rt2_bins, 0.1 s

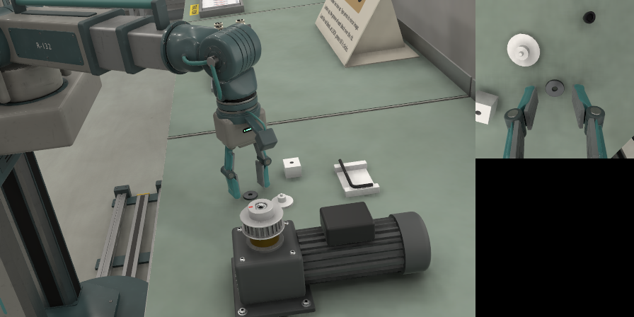R 506 -375 27, 0 0 -100, -91 -42 0, 42. Camera 520 -1158 503, -3 88 -48, 99 -4 -13

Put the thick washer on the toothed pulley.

0 128 128 126 128 128 128 144
